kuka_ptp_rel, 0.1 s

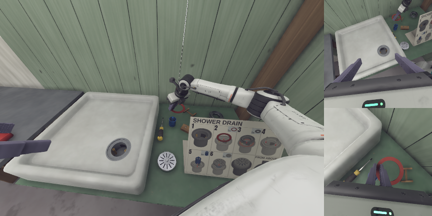R joints 66 49 -72 79 -113 66 24, 619 -323 124, 37 6 -93, 11 -99 -2, 13. L joints 92 74 -59 129 -77 80 15, 410 202 405, 42 -41 -81, -70 -71 -1, 128. Torso joints 385. Base. Head -25 42. Camera 146 -35 621, 68 -31 -67, -42 -91 0

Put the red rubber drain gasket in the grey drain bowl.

R: PTP_REL {A1 1.02, A2 -1.47, A3 0.17, A4 1.30, A5 0.13, A6 1.87, A7 1.27}
R: GRIP(8.7)
